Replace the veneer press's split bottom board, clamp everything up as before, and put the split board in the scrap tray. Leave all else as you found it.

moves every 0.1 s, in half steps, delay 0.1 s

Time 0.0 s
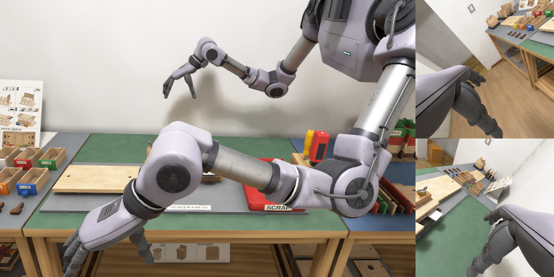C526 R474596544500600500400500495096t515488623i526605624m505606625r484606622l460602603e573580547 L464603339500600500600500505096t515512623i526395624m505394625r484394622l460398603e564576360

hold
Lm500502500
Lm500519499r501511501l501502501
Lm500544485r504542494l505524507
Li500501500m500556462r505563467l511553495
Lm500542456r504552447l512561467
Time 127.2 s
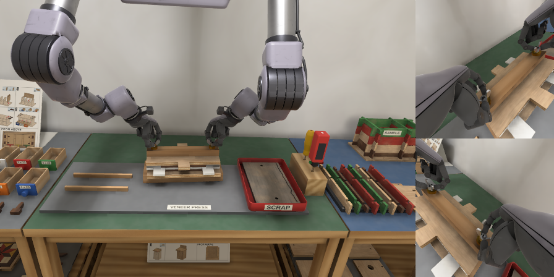C526 R509624489479596482456507590006t515531608i522558610m505544563r488543556l472540551e541544405 L458624482525596487479492402006t515469608i522442609m505455563r488457556l472459551e418534400

Rt500495500i500506500m500499505r500498504l500499504 Lt501506500i501492500m500501505r500502505l500502504
Rt500498500m500500506r500499505l501498505 Lt501503500i501495500m500502507r500501505l500501504
Rt500501500m500500506r500499505l501498505 Lt500499500m500502508r500501505l500501504
R500498496505498502500t500499500i500504500m500500506r500499506l500499504 L501498497504502500500t500502500i500497500m500500506r500501505l500501504
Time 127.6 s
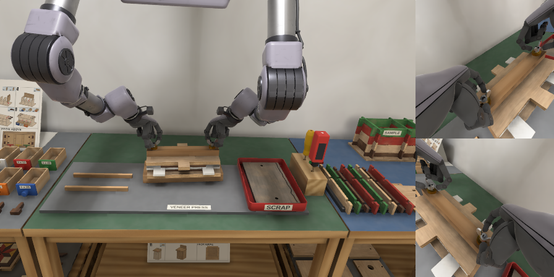C526 R509624489479596482456507590013t515526608i522564610m505544567r488542559l473539555e541544405 L458624482525596487479492402014t516474608i523435609m505456567r488459560l473461554e418534400

R502496489511496506500t501494501i501507500m500500505l500500503 L500496489512506498500t500506500i501493500m500500503r500501505l500501504
R505494485512490504500t501492501i501510500r500499504 L496494484514512499500t500509500i501490500m500499503r500501504l500501504
R506494489509482496500t500489502i501511501m500500502 L492496486509518507500t500511502i501489502
R510492492509476490500t500489505i501511505m500499501 L489492487504522511500t500511506i501490506m500500502
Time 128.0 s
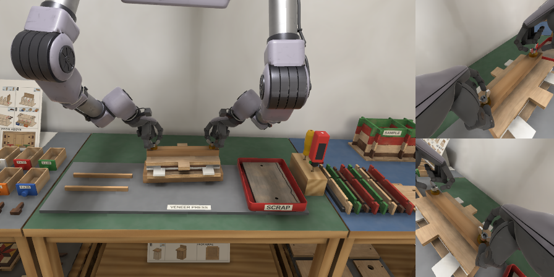C526 R510623488478597487452501588021t516522609i523571610m505544574r489541565l473538559e542543402 L457623481525597493475499403021t516479608i523429609m505456573r489460565l473462558e419532398

R514486497508472488500t500488510i501511510m500499501 L488486492505526513500t500511511i501492509m500500502
R513482499508472488500t500489513i501511513 L485484495505530513500t500511513i501489513m500500501
R513482501509470490500t500490510i501507510 L488484496507530512500t500508510i501490510m500500499
R513488499509470490500 L487486499507530512500m500500499
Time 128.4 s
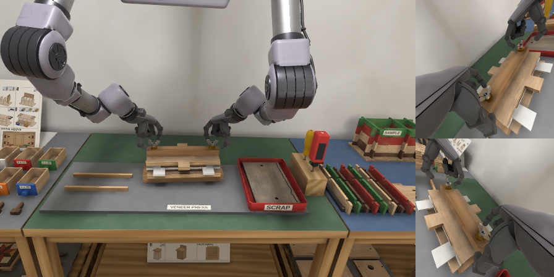C526 R512620487486599490438500579039t515509617i524584618m505543575r489540566l473538559e545542402 L455620479516598493460500409039t515491617i524417617m505456575r489460566l473462560e415531397

R511492502511470489500i500502502 L489490500507530512500
R510494505512470491500 L488494502509532512500t500501500
R508496505512470491500 L490498502509530512500t500502500
R508498503508476493500 L494500500507524508500
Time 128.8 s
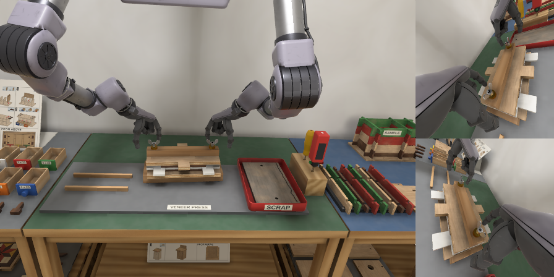C526 R515618487497600496420499560050t515502625i525591626m505543575r489540566l473538559e549543403 L451618479504600497437500422050t515497625i525409625m505456574r489460566l473462560e410530398

R503500501503488497500
hold
L500500500
hold
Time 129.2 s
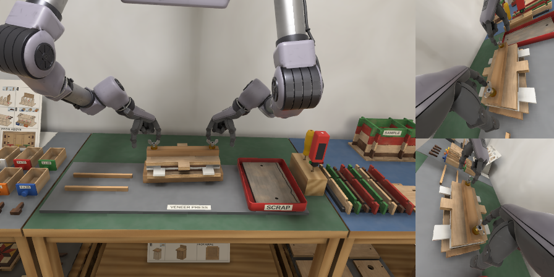C526 R516618488500600500414500551051t515502624i525591626m505543575r489540566l473538559e549543404 L450618479500600500429500429051t515499624i525409625m505456574r489460566l473462560e409531399

R503500503 L502500499
R508500505 L507500495
R516500507 L509500490500502500500
R522500507500498500500 L510500481
R527500502500496500500 L505500474500504500500
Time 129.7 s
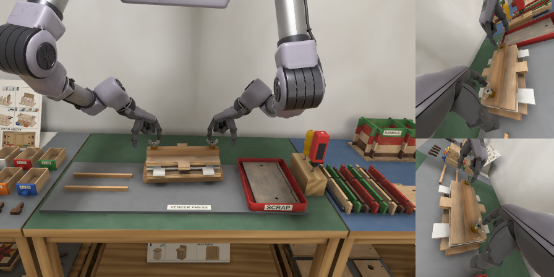C526 R518618489500600500414500551051t515502624i525591626m505543575r489540566l473538559e551543405 L451618478500600500429500430051t515499624i525409625m505456574r489460566l473462560e411530398

R534502493500496500500 L500502468
R530502482500496500500 L491502465500504500500
R519500471 L480502469
R505500468500496500500 L469500482498504501500i500503501
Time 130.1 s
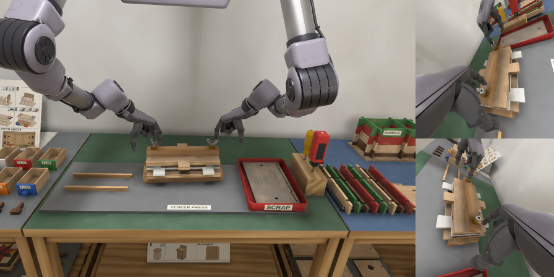C526 R524618488500600500413500549051t515502624i525591626m505543575r489540566l473538559e559542406 L452618474500600500428500431052t515499624i525406625m505456574r489460566l473462560e411527394

R491502465500496500500 L466500494498506501500i500504501
R478502472500496500500 L466500511i500505501
R466502479500496500500i500499500 L470502522501504502500i500506501
R461500494500496500500 L481500533i500506500
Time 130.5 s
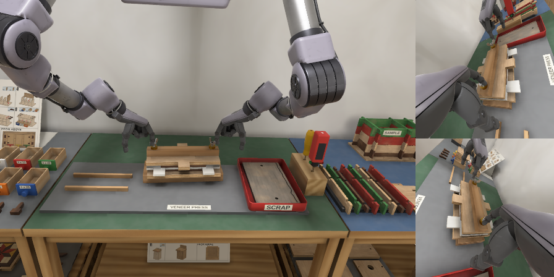C526 R524618482500600500412500547051t515502624i525591626m505543575r489540566l473538559e558539401 L446618471500600500425500434053t515499625i525405626m505456574r489460566l473462560e403525396

R461500509500496500500 L493500537500502500500
R468500523500496500500 L505500541500504500500
R481500533500496500500i501504499 L518500536
R498500539500496500500 L529500525502502499500i500497500
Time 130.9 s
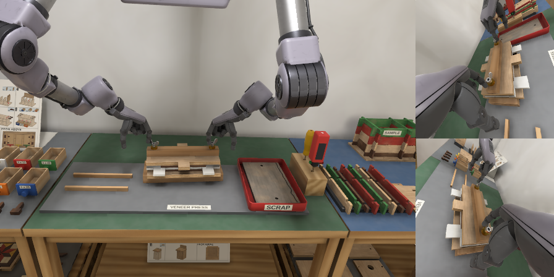C526 R516618482500600500410500544049t515502624i524588626m505543575r489540566l473538559e550541401 L443618478500600500423499436049t515499625i524414626m505456574r489460566l473462560e400529401

R513498538500496500500i501505499 L535500512502504499500i501495500
R525498531500496500500 L533500498500504500500i501493500
R537500522500496500500i500503500 L532500483i501492500
R540500508 L521500472499504498500i501493499
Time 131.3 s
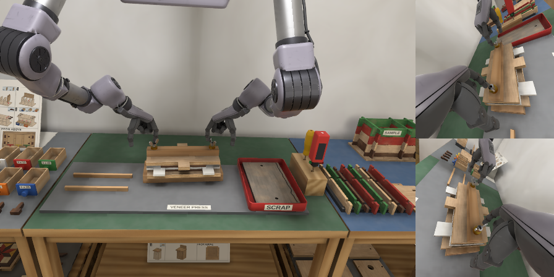C526 R517618489500600500409500541052t515502624i525594625m505543575r489540566l473538559e551545408 L449618481500600500421500438049t515499624i524413626m505456574r489460566l473462560e406533402

R538500494500498500500i500498501 L510500464
R531502480500496500500i500495501 L496500463500504500500
R520502469500496500500i500494501 L484500465500504500500
R503502464500496500500i499492501 L473502476498504501500i500503501
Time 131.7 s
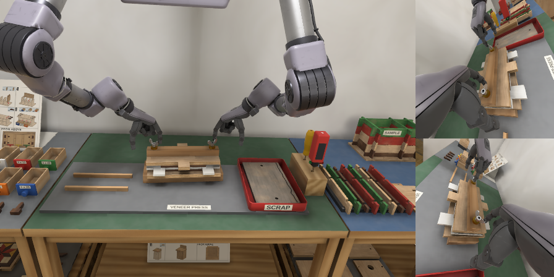C526 R525618489500600500408500538054t515502624i525598625m505543575r489540566l473538559e559544409 L451618475500600501420500440054t515499624i525404625m505456574r489460566l473462560e409529397

R486502465500496500500i499492501 L465502488498504501500
R474502472500496500500 L467500502500504500500i500506501
R465500481500496500500 L470500516500504500500i499507501
R463500497500496500500 L477500530500504500500i499508501
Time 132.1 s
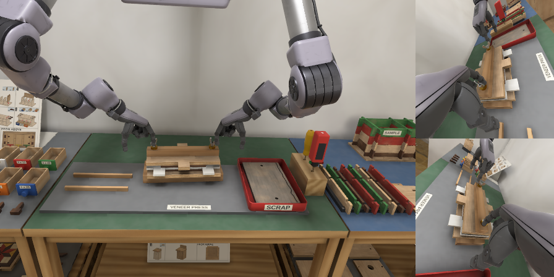C526 R524618483500600500407500536049t515502624i524589626m505543575r489540566l473538559e558541404 L446618472500600500418500442054t515499625i525403625m505456574r489460566l473462560e402527398

R462500513500496500500i500503500 L487500537501504502500i499507501
R471500524500496500500i501504500 L501500540501504502500i500505500
R483500534500496500500i501506500 L513500538
R500500539500496500500i501506499 L525500531500502500500
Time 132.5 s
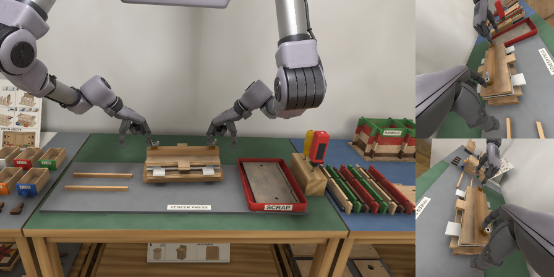C526 R516618483500600500406500534048t515502624i524586626m505543575r489540566l473538559e550544405 L442618477500600500416500445050t515499625i524412626m505456574r489460566l473462560e398531403

R514500537500496500500i501506499 L533500519500504500500i501496500
R528500532500496500500i501505499 L536500505i501494500
R538500522 L533500491502502499500i501492500
R542500507500498500500 L527500477499504498500i501492499
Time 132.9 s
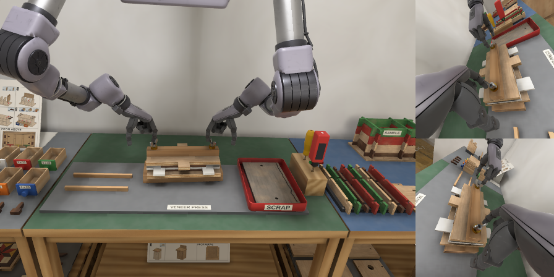C526 R518618491500600500405500530052t515501624i525594625m505543575r489540566l473538559e552547412 L447618482499600500415499448048t515499624i524415626m505456574r489460566l473462560e403535405

R538500492500496500500i500497500 L517500467499504498500i501493499
R528500478500496500500i500495501 L503500463500504500500
R517500466500496500500i500493501 L490500463500504500500
R501502463500496500500i499493501 L478500472500504500500
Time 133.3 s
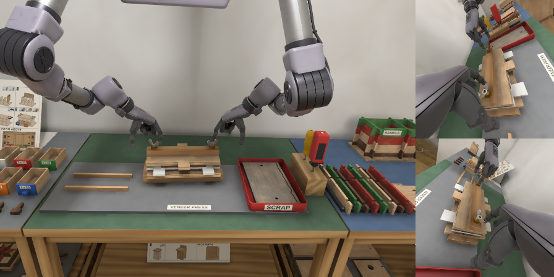C526 R525618490500600500404500528054t515501624i525597625m505543575r489540566l473538559e560546413 L451618477500600500414500450053t515499624i525405625m505456574r489460566l473462560e407532401

R484502463500496500500i500493501 L470502484500504500500i500503500
R470500473500496500500 L464502497500504500500i500504501
R464500484500496500500 L465500509500504500500i500505501
R463502499500496500500i500502500 L473500525500504500500i500506501
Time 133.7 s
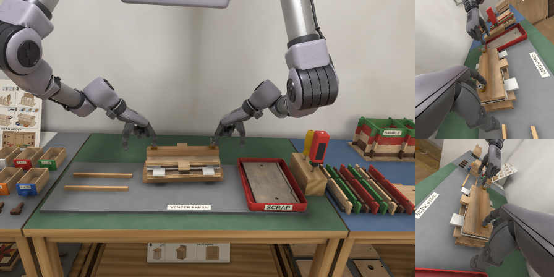C526 R523618483500600501403500525049t515502624i524587626m505543575r489540566l473538559e558543407 L445618473500600500412500452054t515499624i525404625m505456574r489460566l473462560e401529400

R465502514500496500500 L483500534500504500500i500507501
R474500527500496500500i501505499 L496500540500504500500
R486500536500496500500i501506499 L508500542501502502500i500505501
R503500540500496500500i501506499 L522500534501502502500i500501500
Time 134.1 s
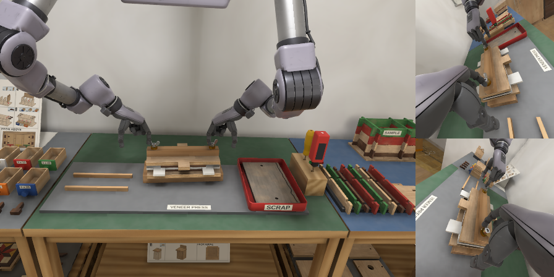C526 R516619485500600500402500522049t515501624i524587626m505543575r489540566l473538559e550546409 L441619479501600500410500456050t515499625i524411626m505456574r489460566l473462560e396532406

R517498538500496500500i501506499 L533500524500502500500
R529498531500496500500 L534500510500504500500i501496499
R538500522i500501500 L535500497i501494499
R541500506500498500500 L530500484500502500500i501492499
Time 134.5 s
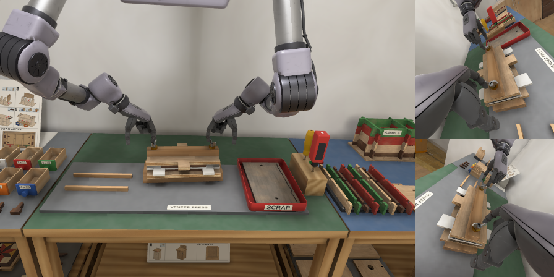C526 R518619492500600500402500518053t515501624i525595625m505543575r489540566l473538559e553549416 L446619484500600500409500458048t515499625i524416626m505456574r489460566l473462560e401536409

R536500488500496500500i500496501 L523500470499504498500i501492500
R525500475i500494501 L509500462i501493500
R512502465500496500500i499492502 L496500461500504500500
R498502462i499492502 L483502466500506500500
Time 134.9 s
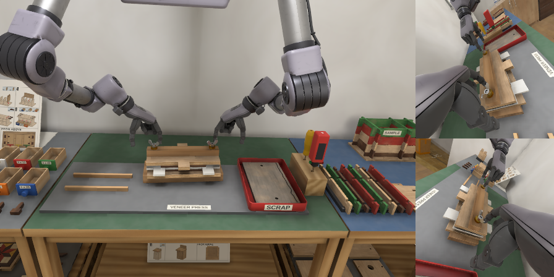C526 R525619492499600500401499516054t515501624i525598625m505543575r489540566l473538559e559547416 L451619480500600500408500460052t515499624i525408626m505456574r489460566l473462560e405535405

R483502466499496498500i500493501 L472502477i500501500
R469500476499494498500 L464500490498504501500i500504500
R462500485 L463500504498504501500i500505500
R462500502500496500500i500503500 L471500520500504500500i500506501
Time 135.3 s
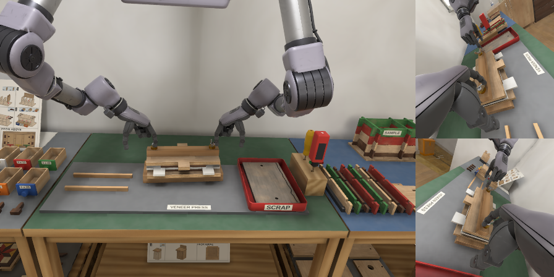C526 R523619484500600500401500513048t515502624i524586626m505543575r489540566l473538559e557545411 L445619474500600500407500463054t515499624i525403625m505456574r489460566l473462560e400531403

R465500516501496502500i501505499 L479500530500504500500i500507501
R477500530501496502500i501506499 L491500538501504502500i499507501
R488500537500496500500i501507499 L503500540501504502500
R505500541500496500500i501507499 L517500538i500503500
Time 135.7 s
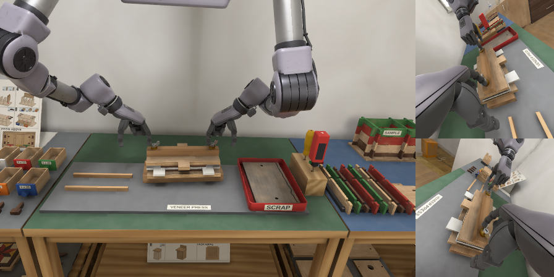C526 R516619486500600500401500510049t515501624i524587626m505543575r489540566l473538559e550548413 L441619479500600500406500466051t515499625i525409626m505456574r489460566l473462560e395533409

R519500538500496500500 L528500532502502499500
R532498528i500503500 L534500517500504500500i500498500
R538500515500498500500 L537500501i501496500
R537500503500496500500i500497501 L533500491500502500500i501494500
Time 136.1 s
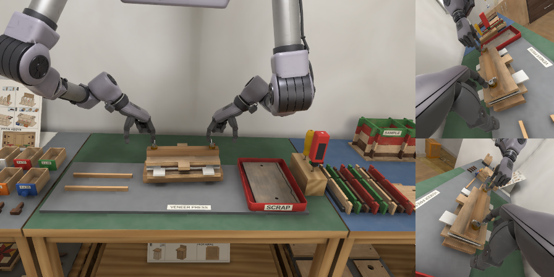C526 R518619493500600500400500507053t515501624i525595625m505543575r489540566l473538559e552550420 L445619485500600500405500468048t515499625i524415626m505456574r489460566l473462560e400538412

R529500493i500494501 L524500484i501492499
R518500486i499492501 L515500479499502498500i501492499
R511502483500498500500i499491501 L509500479i501492499
R508502486i499491501 L507500484500502500500
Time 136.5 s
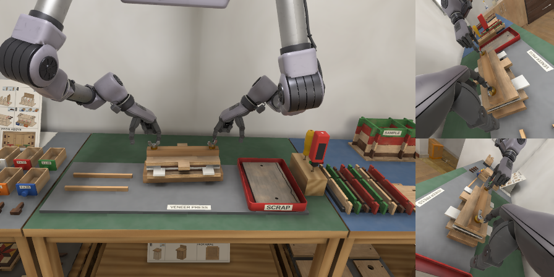C526 R524619494499600500400499506054t515502624i525598625m505543575r489540566l473538559e558549420 L450619483499600500405500470050t515499624i524412626m505456574r489460566l473462560e404538410

Ri499491501
Ri499492501
Ri499493501 Li500499500
hold
